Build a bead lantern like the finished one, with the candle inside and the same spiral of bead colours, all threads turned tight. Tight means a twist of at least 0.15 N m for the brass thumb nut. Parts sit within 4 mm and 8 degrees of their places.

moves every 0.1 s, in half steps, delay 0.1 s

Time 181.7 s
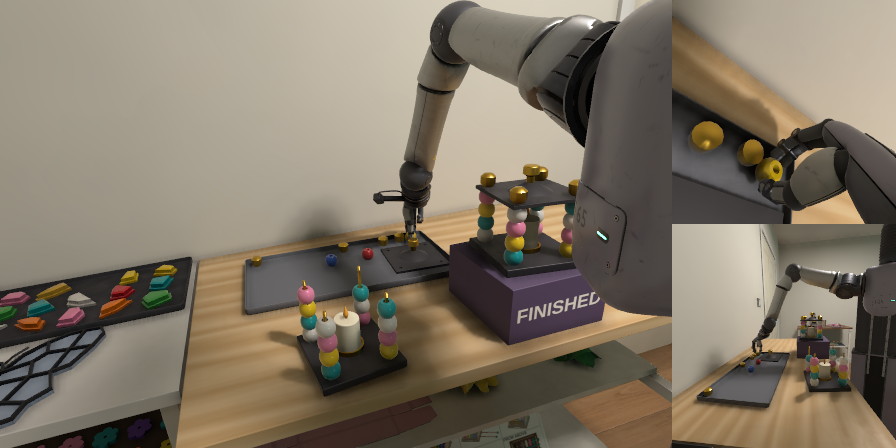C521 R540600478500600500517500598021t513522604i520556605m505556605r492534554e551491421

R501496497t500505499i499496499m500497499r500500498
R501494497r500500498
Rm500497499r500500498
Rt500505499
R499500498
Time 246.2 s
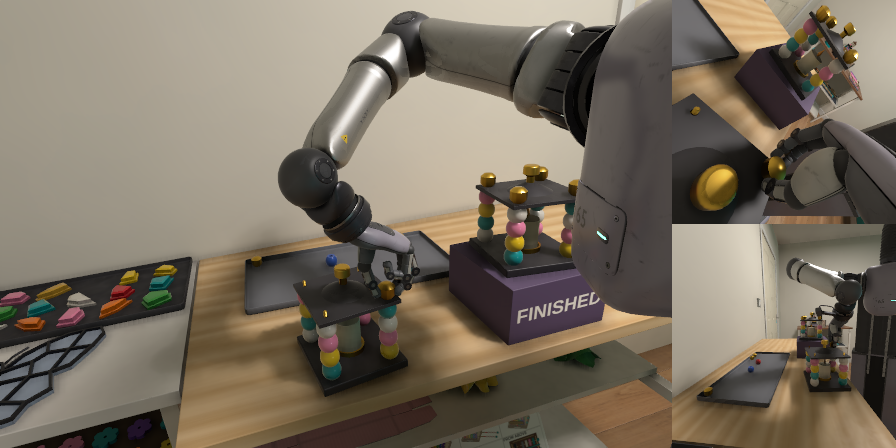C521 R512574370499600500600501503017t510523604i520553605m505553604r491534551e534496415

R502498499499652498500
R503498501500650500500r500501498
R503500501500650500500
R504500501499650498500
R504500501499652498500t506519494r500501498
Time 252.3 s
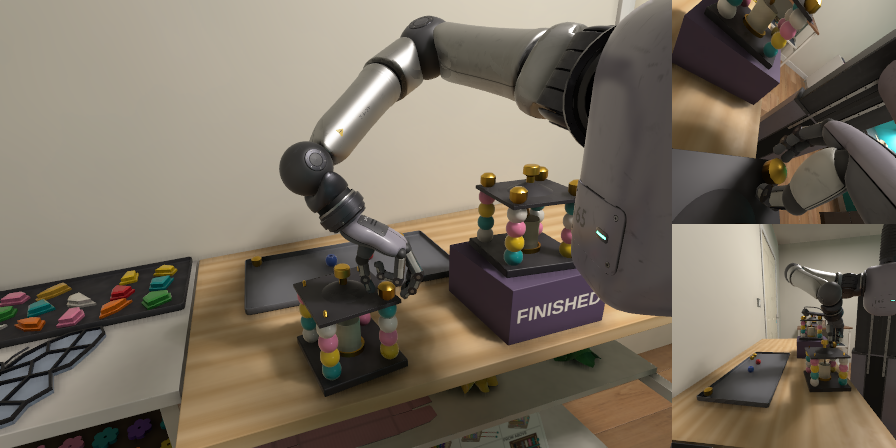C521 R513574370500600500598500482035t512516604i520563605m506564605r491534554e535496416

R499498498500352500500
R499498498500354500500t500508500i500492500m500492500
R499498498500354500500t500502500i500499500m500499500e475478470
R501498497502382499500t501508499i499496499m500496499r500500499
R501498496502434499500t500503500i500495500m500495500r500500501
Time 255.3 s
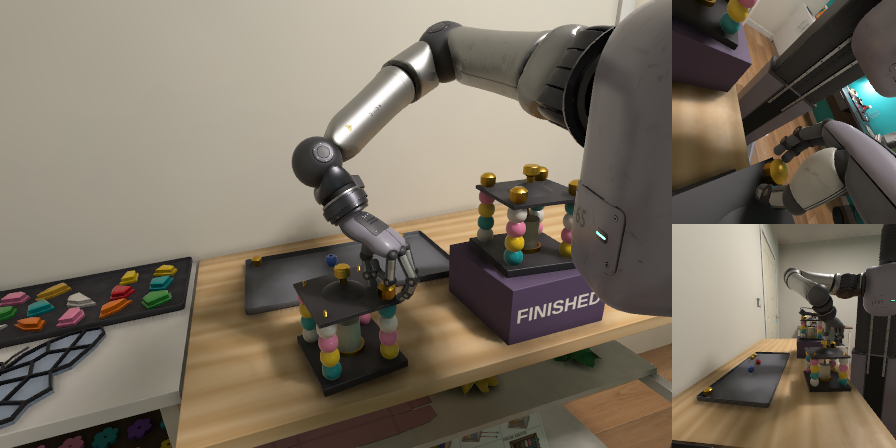C521 R513574370500600500585500447035t512515604i519563605m505564605r492534554e543497420

R499498498500356500500m500499500r500500501
R499498498500356500500e440482452
R501498497500356500500
R501498497500356500500
R501498497500356500500
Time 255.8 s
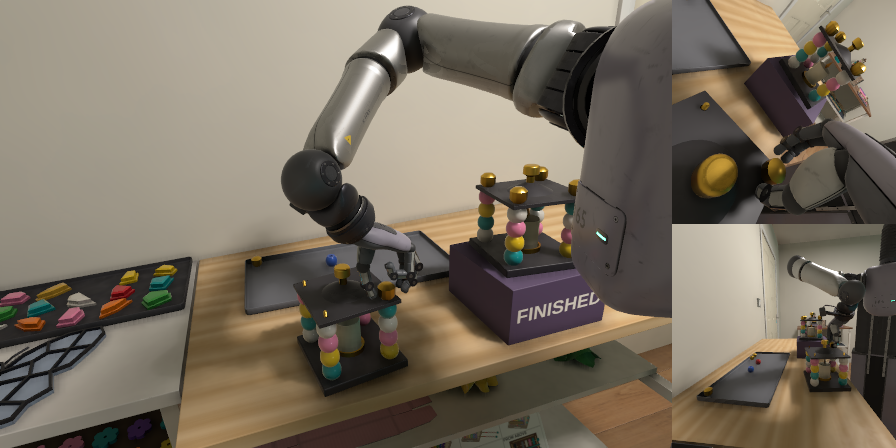C521 R513574370500600500584500554035t512516604i519563605m505563605r492534555e526492407

R499498498502380499500
R501498496502424499500
hold
hold
R499500498500498500500
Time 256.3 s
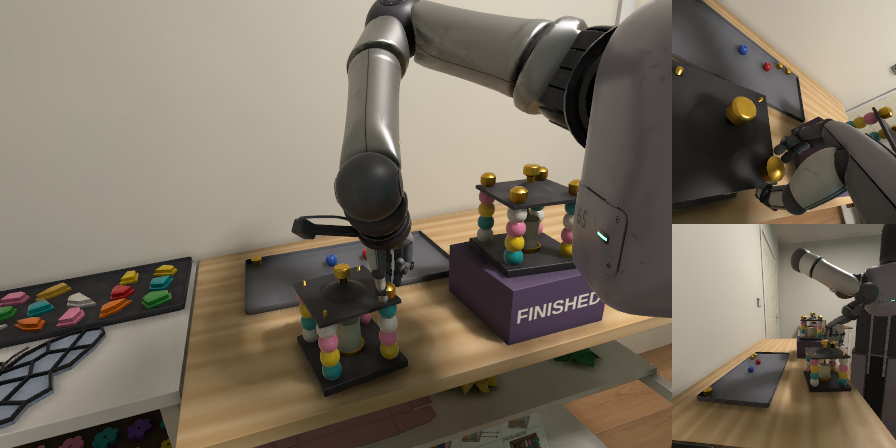C521 R513574370500600500536500593035t512516604i519563605m505563605r492534555e523489404

hold
hold
R502498499500502500500t500504500i501496500m500496500
R502498499500504500500t500511500i501488500m500488500
R501498497500506500500t500511500
R499500498500508500500t501506499i499497499m500497499
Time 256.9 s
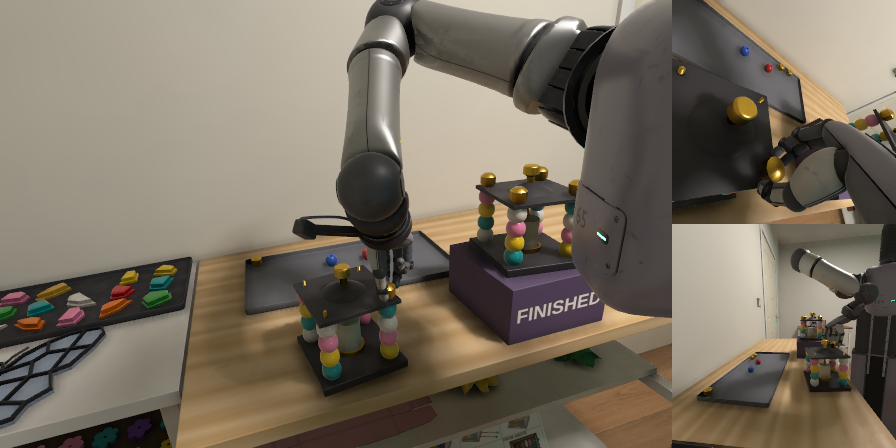C521 R513574370500600500537500593020t512522605i521554606m505554605r492534555e524489404

R499500498500512500500t502514496i498496498m500497498r500500498
R499500498500520500500t503523491i498490496m500493495
R502498499500540500500t503524491i498489496m500491496r500500497
R502498499500562500500t503524491i498486496m500489496
R503498501500578500500r500500498e513518519
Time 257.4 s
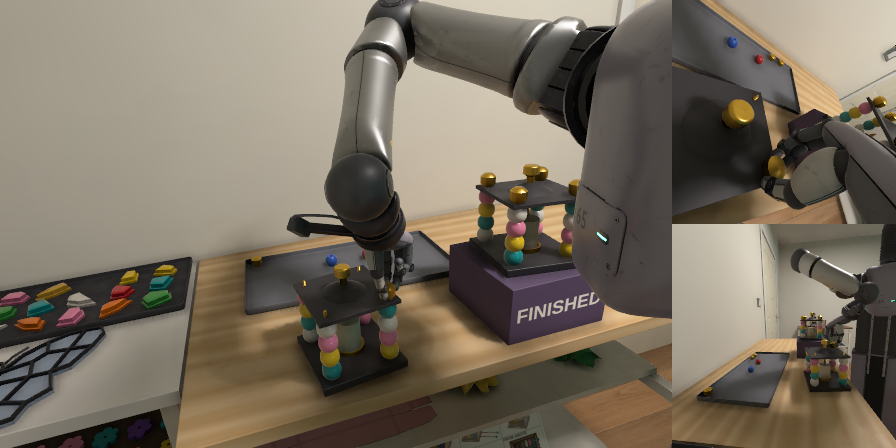C521 R512574370500600500554500584017t512524604i519555605m506553604r492534552e524490405

R502498499500584500500r500500498
R502500499500586500500t505525490i499488496m499490496r500500498
R502500499500586500500
R502500499500586500500r500500498
R502500499500584500500
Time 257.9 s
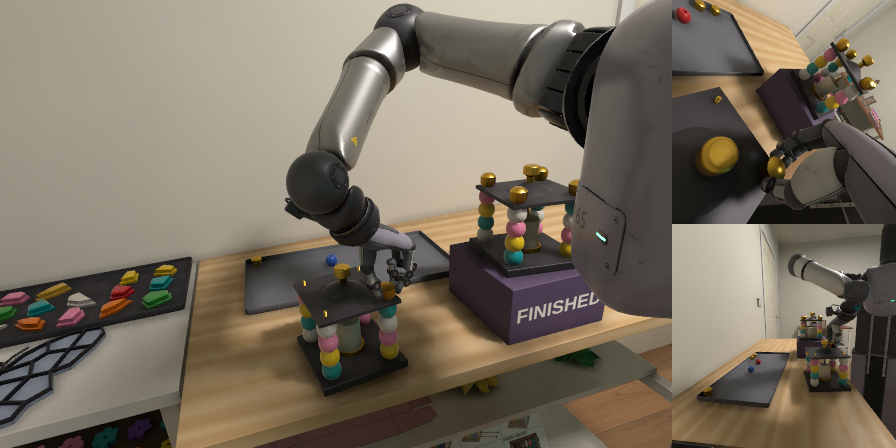C521 R512574370500600500592500539016t511524604i521553605m505553604r492534550e528493409

R502500499500584500500
R502500499500586500500r500501498
R502500499502586499500
R502500499502586499500
R502500499502586499500e557520538
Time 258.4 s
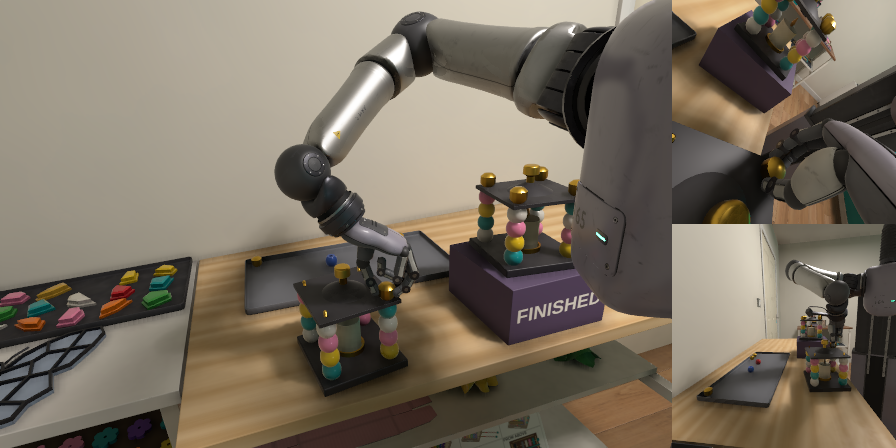C521 R512574370500600500598500480016t511524604i521553605m505553604r492535547e535495415

R503500501500586500500t506525490r500501499
R504500501501586502500
R504500499501586502500
R504500499500586500500
R504500499500584500500t508525490
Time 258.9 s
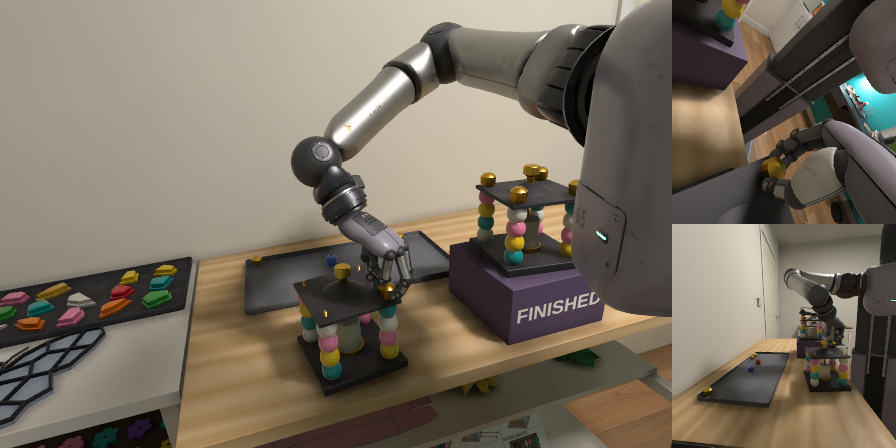C521 R512574370500600500569500428016t510524604i521553605m505553604r492536546e549499422

R504500499500586500500
R504500499502586499500
R504500499502586499500
R504500499500586500500
R504500499500584500500
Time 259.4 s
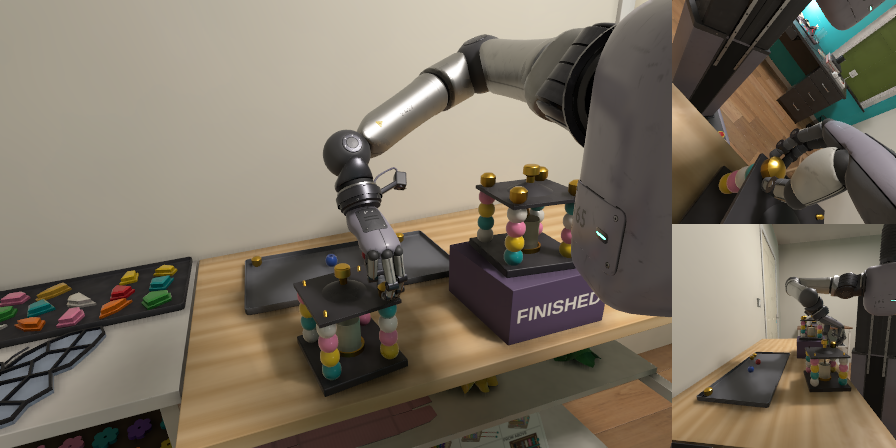C521 R512574370500600500516500401016t511524604i521553605m505553604r492536546e566506426

R504500499500580500500
R504500499500558500500
R504500499500534500500
hold
hold
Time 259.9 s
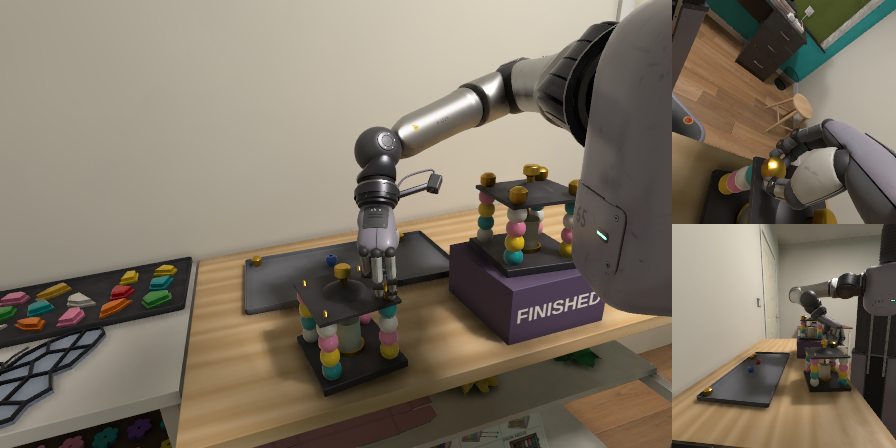C521 R512574370500600499479499402016t510525604i521554605m505554604r492536546e579514426

Rt509525490i497488495m499489495
hold
R501498497500500500500
hold
hold
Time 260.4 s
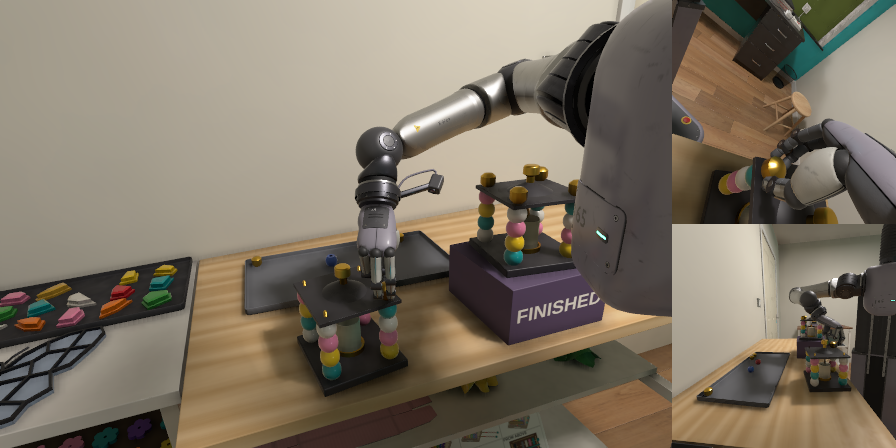C521 R512574370500600498478498402016t511525604i520554605m504553604r492536546e579514426

R501498497
hold
R501498497500500500500
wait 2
R503498497502492499500t507518494i499490497m500492497
R503498497504478501500t502505499i500497499m500498499
R506500498504444501500t500499500i500501500m500501500
R504500499503412501500t500498500i499502500m500503500
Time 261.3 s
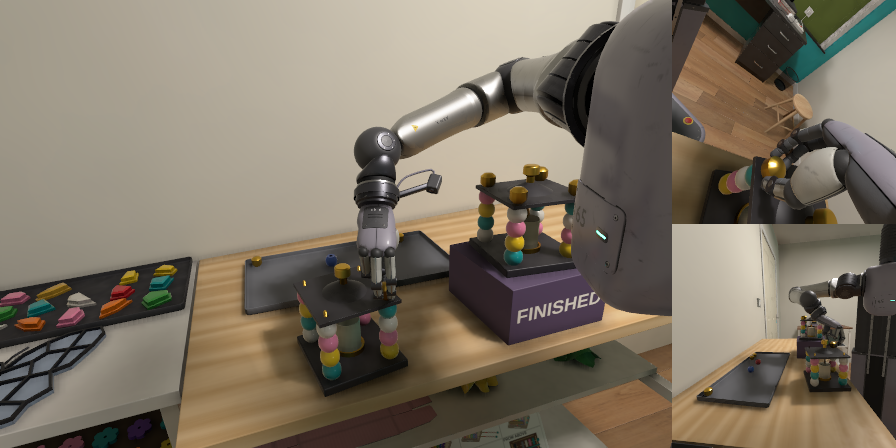C521 R512574370500600499485499401018t511524604i520555605m504554604r492536546e575511427

R503500497500386500500t500497500i499504500m500504500
R499498498500374500500t500495500i500505500m500504500
R499498496499370498500t501492500i500506500m501507500r500499504
R499498496499370498500t501494500m501505501r500497505e374462457
R499498496499370498500r500497506
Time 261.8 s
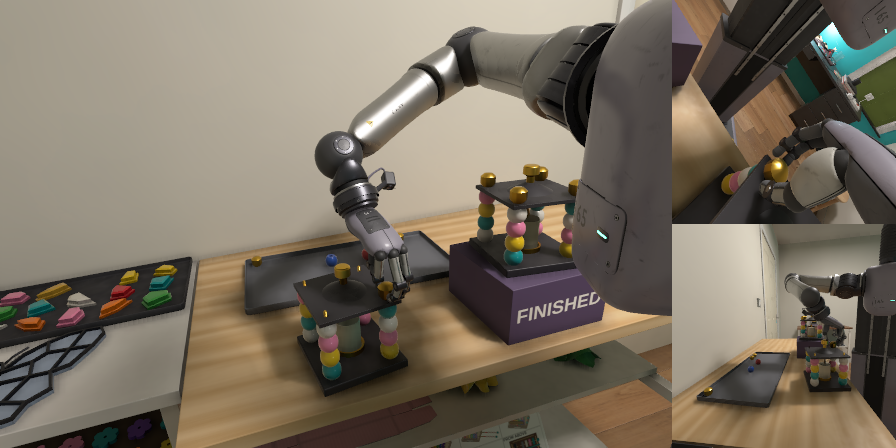C521 R513574370500600501561501420031t512517604i520561605m504561604r492535548e549498422

R501498496497370499500r500499505
R499498496498370501500r500501504
R501498496500370500500
R499498498500370500500
R501498497500372500500r500500501
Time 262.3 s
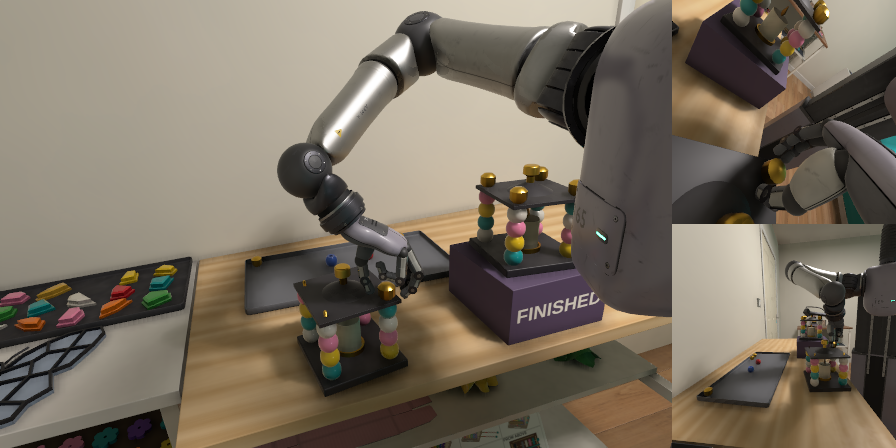C521 R512574370500600500600500491035t512515604i520563605m505563605r492534555e533494414

R499498498500372500500e457484459
R499498498500372500500
R499500498500370500500
R501498497500378500500
R501498497502412499500
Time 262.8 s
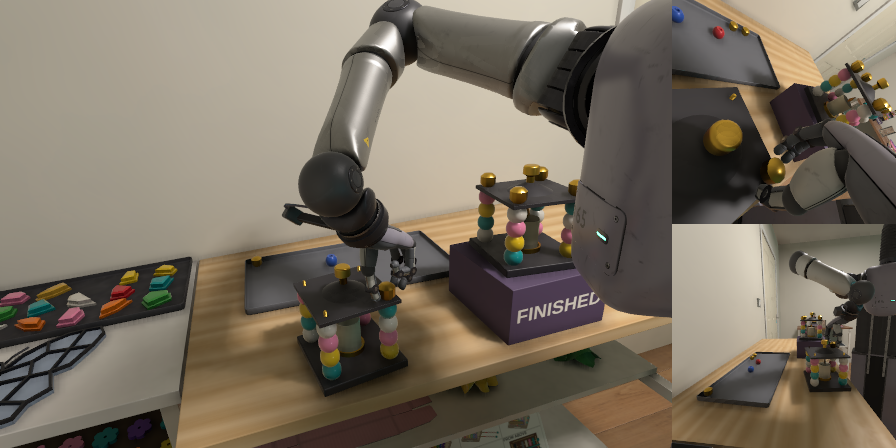C521 R512574370500600500561500579035t512515604i520563605m505563605r492534556e524489405

R501498497502452499500
hold
hold
hold
R501498497500500500500
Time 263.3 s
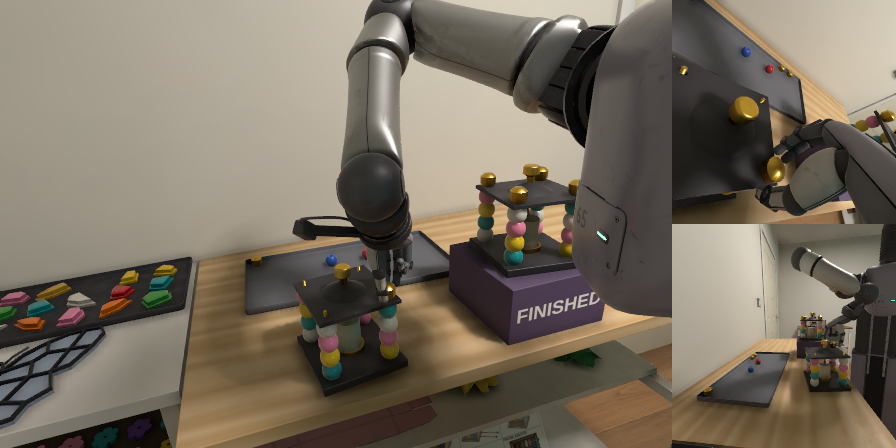C521 R512574370500600500535500594035t512515604i520563605m505563605r492534556e523488403

Rt501508500i500492500m500492500
R501498497500502500500t501512500i500489500m500488500
R501500497500504500500
R499500498500506500500t500505499i500499499m500498499r500500499
R499500498500510500500t501513496i499496498m500497497r500500498
R499500498500516500500t502522491i499491496m500493495
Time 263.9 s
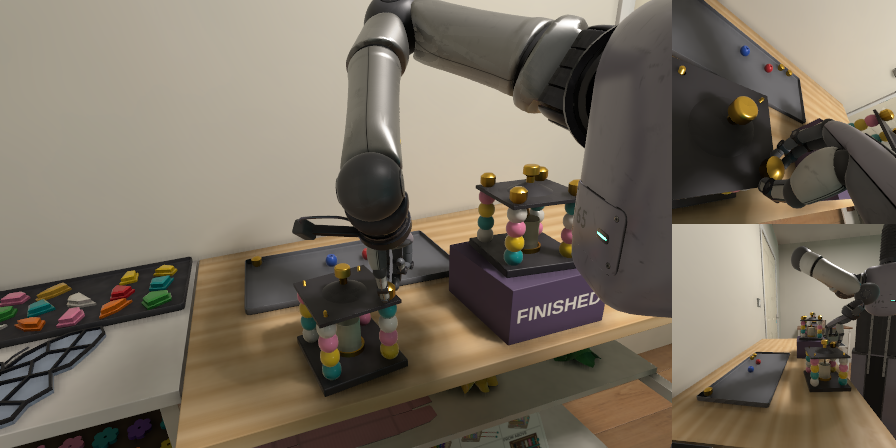C521 R513574370500600500537500593020t512522605i520555605m505554605r492534555e523488403

R500498500500532500500t503523491i499490497m500491496r500500497
R502498499500552500500t504524491i498488496m500489496
R502498499500570500500r500500498e510516518
R502498499500580500500t506523491r500500498
R502498499500584500500t508524491r500500498
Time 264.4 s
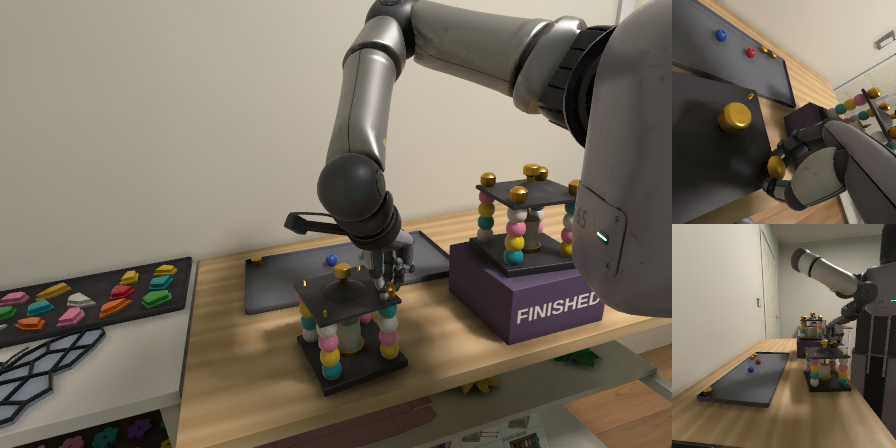C521 R512574370500600500563500578016t509524604i520553604m506553604r492534552e524490405

R502498499500586500500
R502498499502586499500t509524491r500500498
R502498499502588499500
R502498499502578499500t510525491r500501498
R503498497500560500500
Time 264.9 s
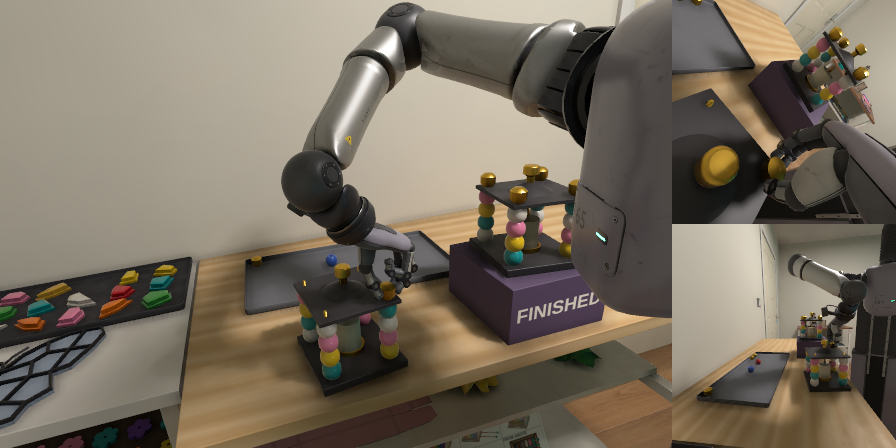C521 R512574370500600500596500529016t508524604i520553604m506553604r492534549e529493410

R503498497500542500500t512525490
R501498497500492500500
Rt513525490i498490497r500501499
hold
hold
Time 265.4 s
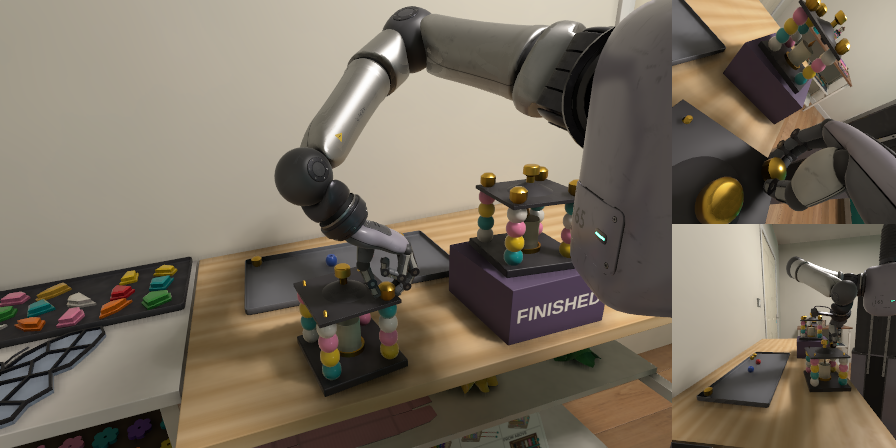C521 R512574370501600500599499517016t509524604i520553605m506553605r492536547e529493411

hold
R502498499500496500500t508518494i499492498m499492497
R502498499500492500500t502505499i500498499m500498499
R502498499500488500500t500499500i500501500m500501500
R502496499501488502500t500498500i500503500m500502500
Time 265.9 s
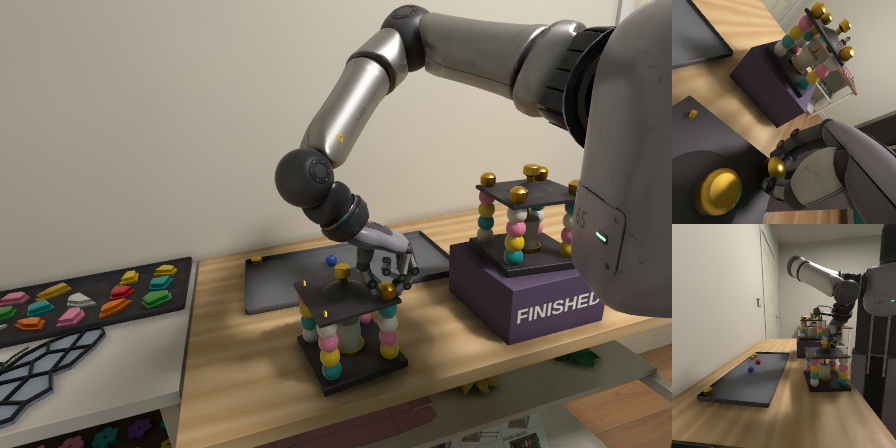C521 R512574370501600500598499520017t510523604i520553605m505554605r492536547e529493410

R504476505t500497500i500504500m500503500
R505454515t500501500i500501500m500501500
R511448551500498500500t500495500i500505500m500505500r500499501
R518456587t502496500m500505500r500499504
R523472615500502500500i500505500
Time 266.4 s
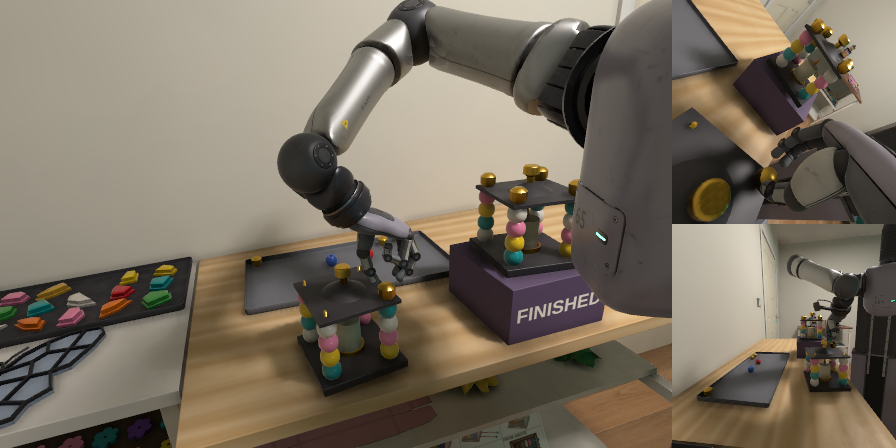C521 R513568375500600500597500525026t510519604i520558605m506558605r492535547e537490414

R526484628500504500500m500503500r500499505
R527494632502506499500t501500500r500499505
R527500632502506499500e597522533
R527506632502506499500e583514521
R527508632502506499500r500500501e571500512
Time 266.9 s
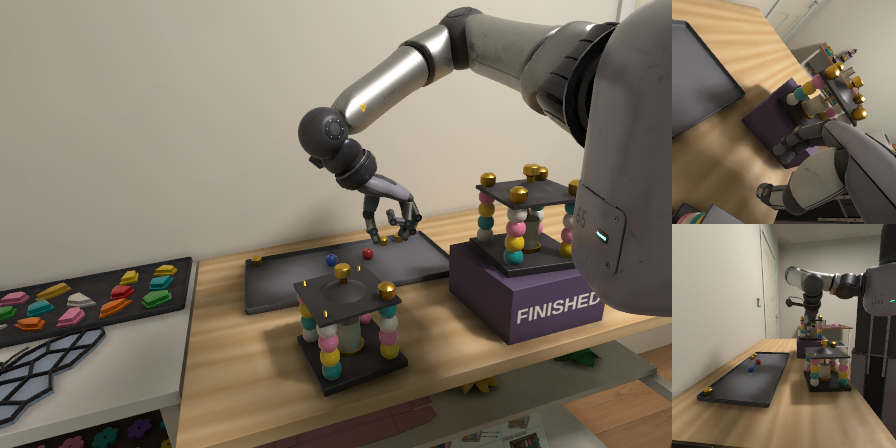C521 R518565401500600500597500522033t512517604i520562605m506562605r492534555e558494423

R526512635502506499500e562504509
R526514635502508499500e553512508
R526518635502508499500e539506504
R528520634502508499500e518488498
R526522635502506499500e503488497
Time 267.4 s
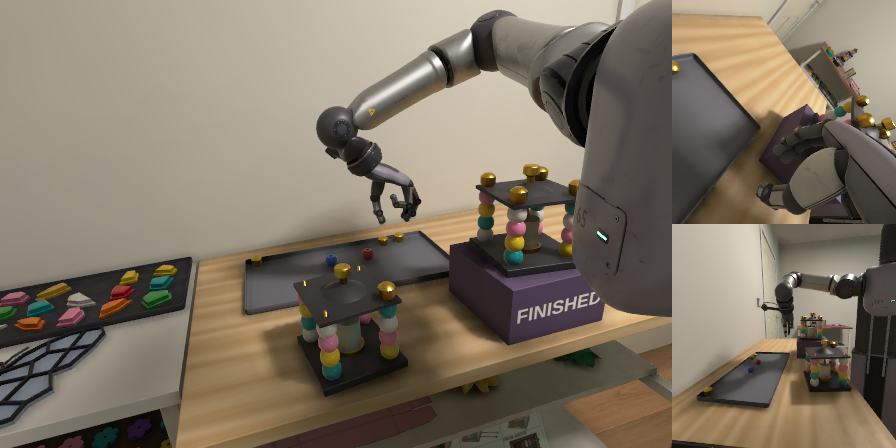C521 R524568428500600499599500517033t512517604i520562605m506562605r492534555e568495425

R526524635503506501500
R526528635503506501500
R525532633503506501500t501499500i500501500m500501500
R526540630504506499500
R523546627504506499500
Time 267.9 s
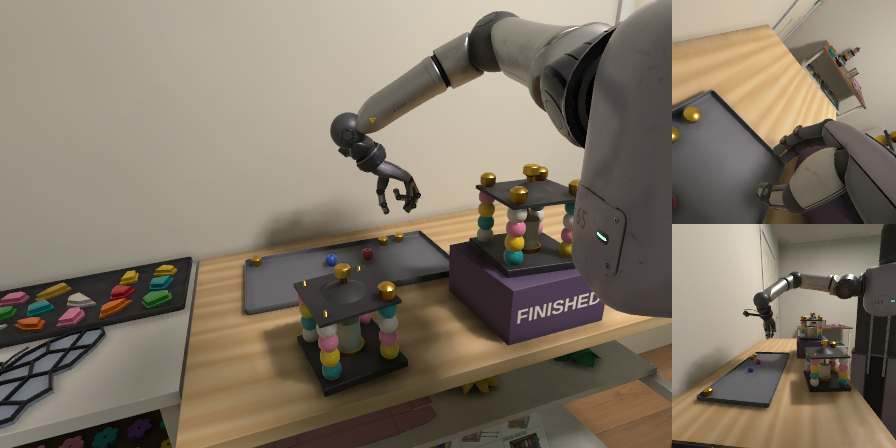C521 R529574455499600499599501512033t512516604i520562605m506563605r492534555e565497425

R523558621
R519568609503502501500
R512570582
R507566554503500501500
R502546527
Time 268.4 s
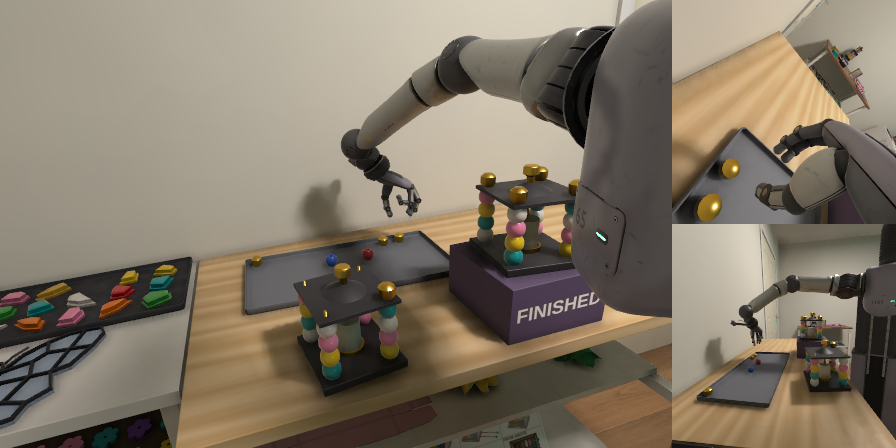C521 R533587477500600499600500509034t513516604i520563605m506563605r492534555e551507424

hold
hold
hold
hold
hold
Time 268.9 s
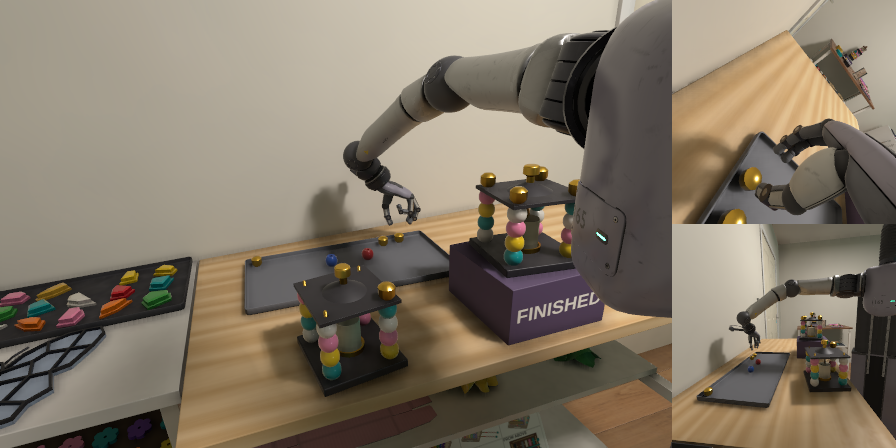C521 R533592480500600500600500510035t513516604i520563605m506563605r492534555e549510424

R499498498
R499506498t500502500i500499500m500499500
R499522496t500507499i499497500m500497499r500500499
R499534496t500503500i500499500m500499500r499500500
R499542496500502500500t500507499i499497500m500497500r500500499
R499540496t500497501i500501501m500501501r500500501
R499534496
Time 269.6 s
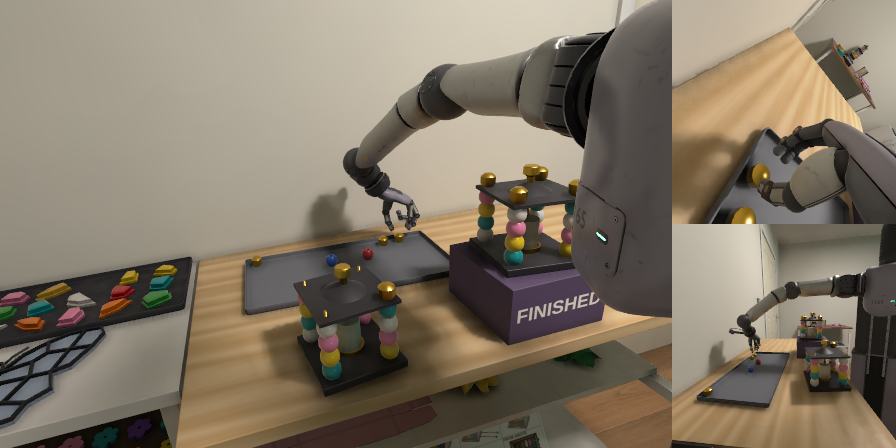C521 R533597479500600500600500509026t513521604i520560605m506561605r491534555e546516422

R499524496t500502501i500496500m500496500
R501514497i500494500
Rt500505500i500494500m500495500
Rt500504500i500495500m500495500
Rt500502499i500498499m499500500
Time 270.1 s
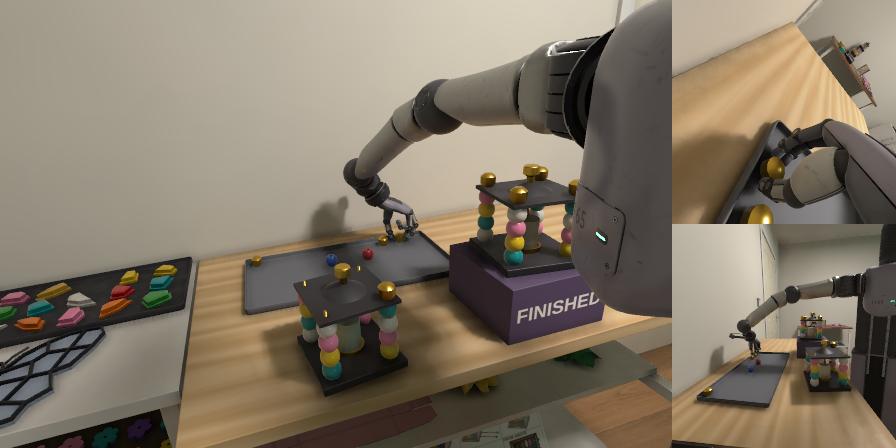C521 R533602479500600500600500509021t513522605i520556606m506557605r492534556e544519421

Rt500506498i500497499m500499499r500500499
Rt501511497i499496499m500497499r500500497
Ri499495499m500497499
R501482497i499494499m500496499
R501454496i499493498m500495498r500500498
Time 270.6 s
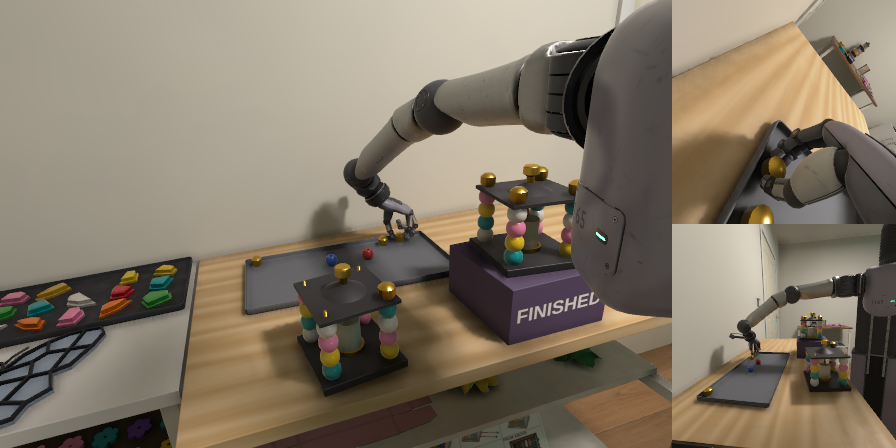C521 R533602479500600500600500509018t513525604i520556606m505556605r492534553e544519422

R493422485500498500500t501509498r500500498
R484396465500492500500t501510497r500500498
R472390440500482500500t501512497i499493498r500500498
R460396416500470500500t501513496m499495498r500500498
R451412402500460500500r500500498
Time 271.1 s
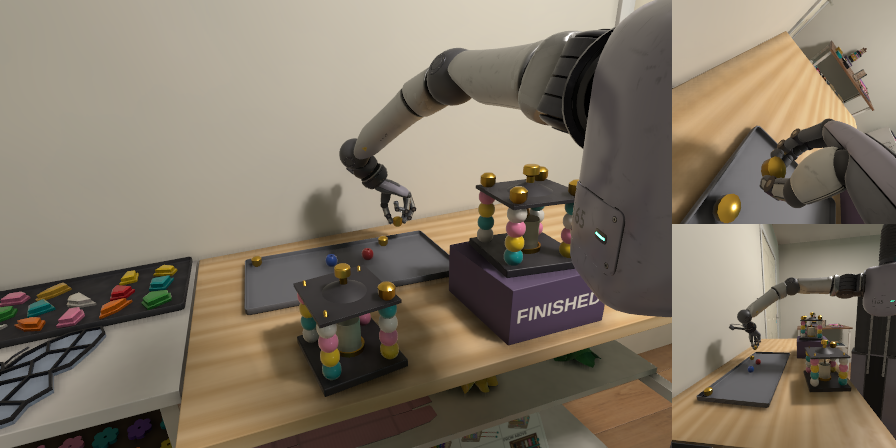C521 R530585474500600500599500514018t513525604i520555605m505555605r492534550e555502425

R444426394500454500500r500501498e556460503
R444442394500450500500i499492498e540470499
R445452396501450502500e522472497
R448462399500450500500
R450466401500450500500r500501499
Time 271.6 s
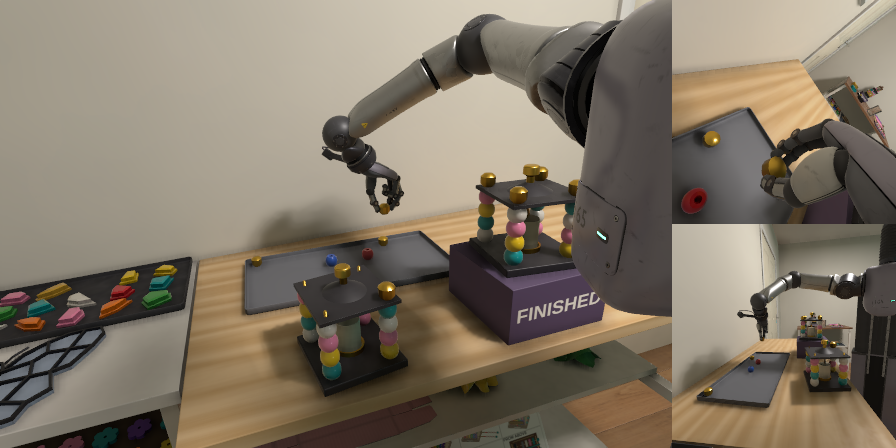C521 R519572453500600500589500546017t513525604i520555605m504555604r492535548e563494424

R450472401500450500500
R451476402498450501500
R451480402498450501500
R449482403498450501500
R448486401500450500500
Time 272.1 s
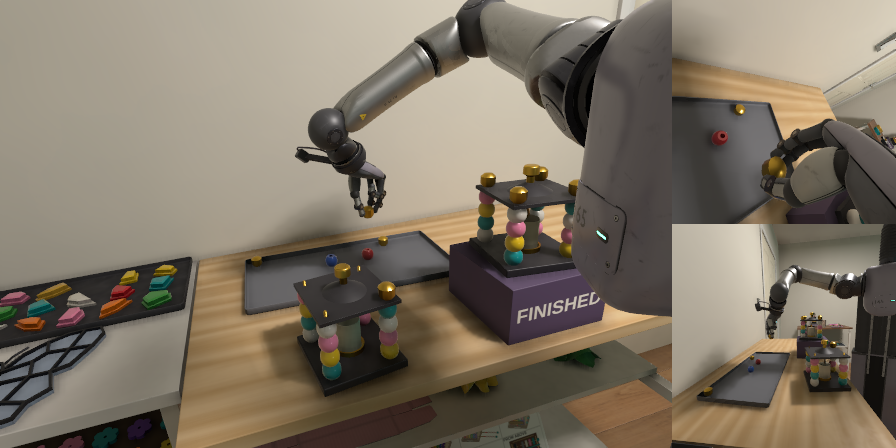C521 R509567434500600500568500574017t513525604i520555605m504555604r492536547e558488422

R450488399500450500500
R447490397500450500500
R446490394498450501500
R442494389498450501500
R440498381497450499500
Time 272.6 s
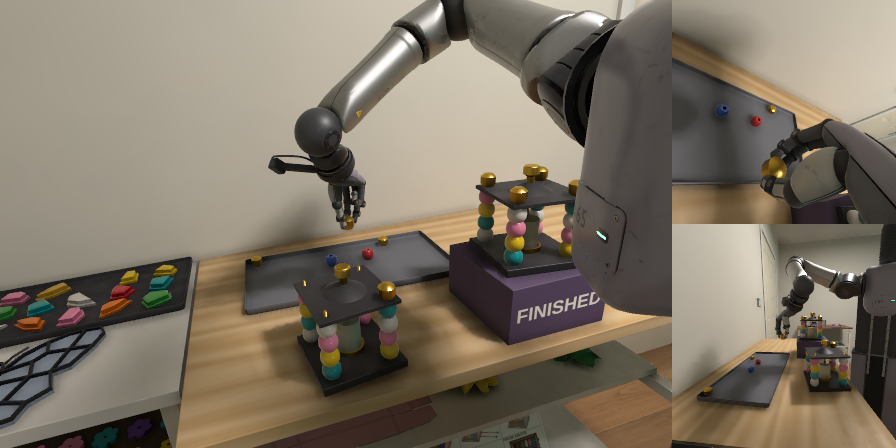C521 R499565416499600500541500591017t513525604i520555605m504555604r492536547e549482417

R437502373500454500500
R434508370500462500500
R440516381500472500500e410506437
R451524402e423516445
R467524433498492501500e445518461
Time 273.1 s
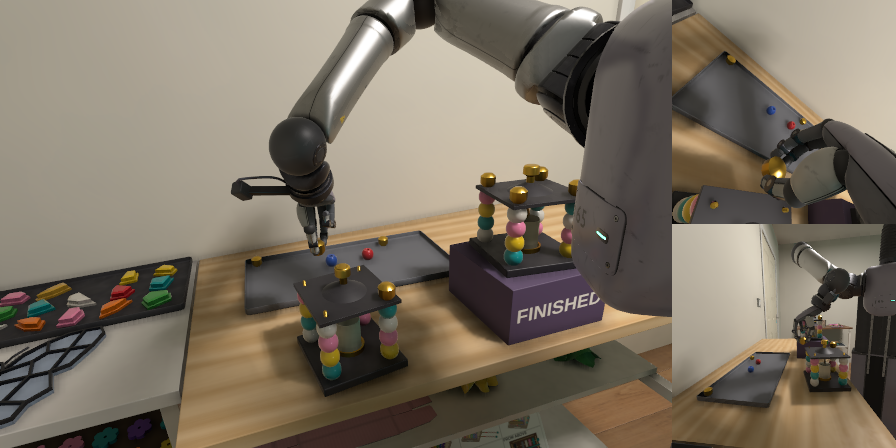C521 R485567389500600501511499599017t513525604i520555605m504555604r492536547e528480403

R484516463e469510477
hold
hold
hold
R501498497
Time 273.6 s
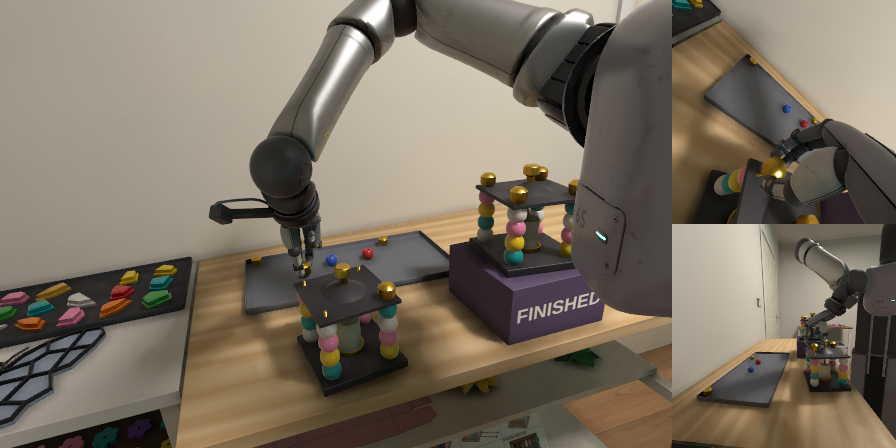C521 R482569383500600500508500600017t513525604i520555605m504555604r492536547e524481400

hold
hold
hold
R503496497
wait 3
R499498498
R497502499
R496504499
R497508499
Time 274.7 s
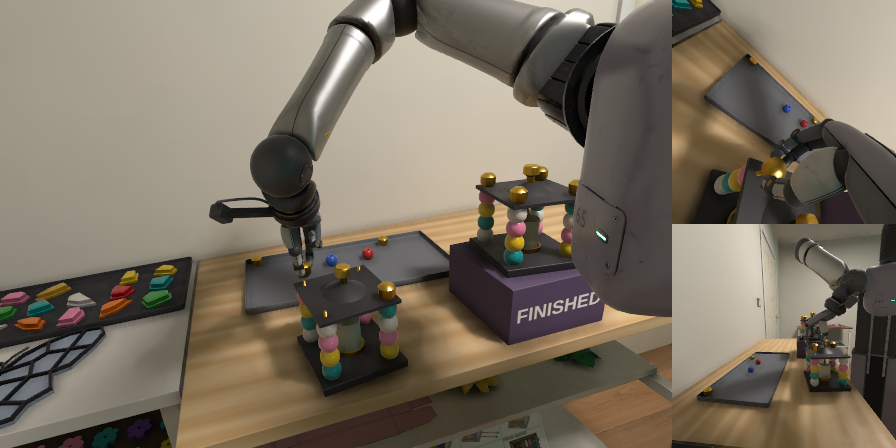C521 R482570383500600500508500600017t513525604i520555605m504555604r492536547e524481400

R499510498
R501512497
R501512497
R501512497
R501512497
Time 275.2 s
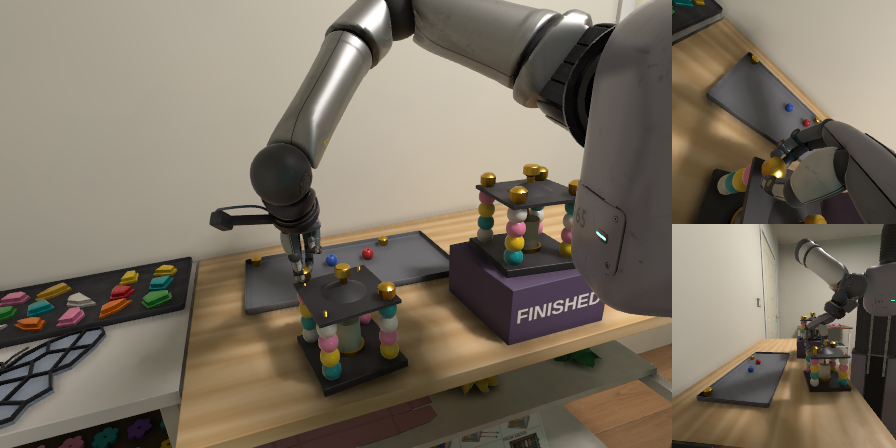C521 R481572383500600500508500600017t513525604i520555605m504555604r492536547e522482399

hold
R499504498
R501498497
hold
hold
hold
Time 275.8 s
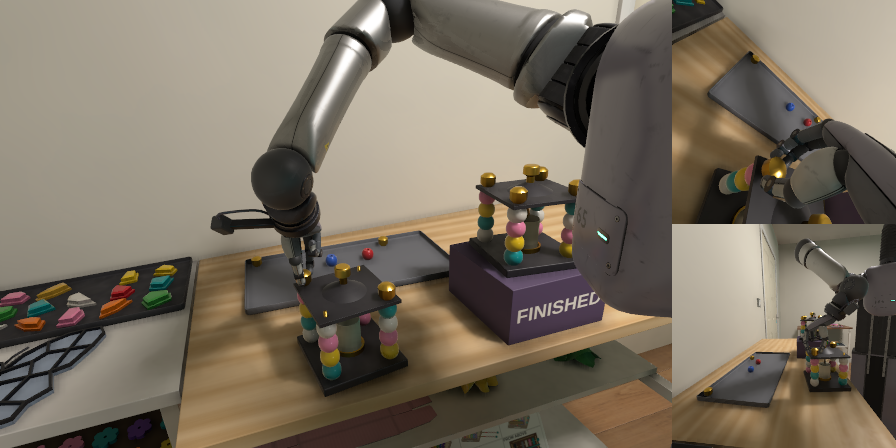C521 R481573383500600500508500600017t513525604i520554605m504555604r492536547e522482399

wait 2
R499498498500508500500t502515496i498491497m501494499
R499498498500522500500t503518494i498489496m501493498
R499498498500558500500
R499500498500594500500
R499500498500622500500
